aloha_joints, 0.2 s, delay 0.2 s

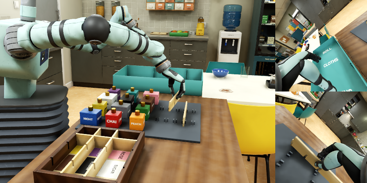R joints 100 54 -101 80 -134 72 -112, 649 -242 104, 0 0 -100, 88 -47 0, 1, tips 13 33 105, 21 46 106, 5 46 105. L joints 61 45 -12 103 95 -136 85, 565 243 240, 0 0 -100, -100 0 0, 81, tips 13 10 103, 18 -89 104, 3 -90 105. Torso joints 243. Base. Camera 357 -1286 438, 12 95 -28, 99 -12 1
[1.070, 0.779, -0.217, 1.795, 1.652, -2.368, 1.481, 1.00, 0.013, 0.010, 0.103, 0.018, -0.089, 0.104, 0.003, -0.090, 0.105, 1.738, 0.934, -1.761, 1.405, -2.342, 1.264, -1.959, 0.01, 0.013, 0.033, 0.105, 0.021, 0.046, 0.106, 0.005, 0.046, 0.105, 0.243, 0.000, 0.000, 0.000]

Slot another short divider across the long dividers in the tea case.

[1.070, 0.778, -0.217, 1.793, 1.650, -2.367, 1.480, 1.00, 0.013, 0.010, 0.103, 0.018, -0.089, 0.104, 0.003, -0.090, 0.105, 1.864, 0.938, -1.873, 1.430, -2.338, 1.760, -1.615, 0.00, 0.016, 0.048, 0.099, 0.019, 0.039, 0.104, 0.004, 0.039, 0.101, 0.243, 0.000, 0.000, 0.000]
